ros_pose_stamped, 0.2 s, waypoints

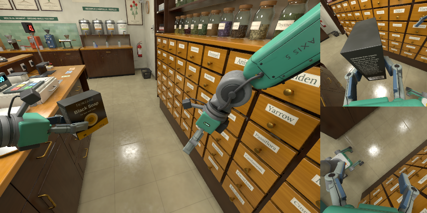R 426 -237 112, 26 22 -94, 64 -77 0, 116. L 509 115 199, 59 -68 -43, -75 -66 0, 49. Base. Camera 132 -28 442, 83 -25 -51, -29 -96 0
right_pose: {position: {x: 0.4259, y: -0.2371, z: 0.1123}, orientation: {x: -0.926, y: -0.337, z: -0.161, w: 0.060}}
right_gripper: {position: 0.1160}
left_pose: {position: {x: 0.5091, y: 0.1155, z: 0.1988}, orientation: {x: 0.770, y: -0.349, z: 0.485, w: 0.221}}
left_gripper: {position: 0.0486}
base: {forward: 0.0000, left: 0.0000, turn_left: 0.000}

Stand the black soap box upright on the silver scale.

right_pose: {position: {x: 0.4246, y: -0.2374, z: 0.1129}, orientation: {x: -0.925, y: -0.337, z: -0.163, w: 0.060}}
left_pose: {position: {x: 0.5077, y: 0.1153, z: 0.1998}, orientation: {x: 0.770, y: -0.349, z: 0.487, w: 0.222}}
left_gripper: {position: 0.0434}
base: {forward: 0.0137, left: -0.0050, turn_left: 0.028}
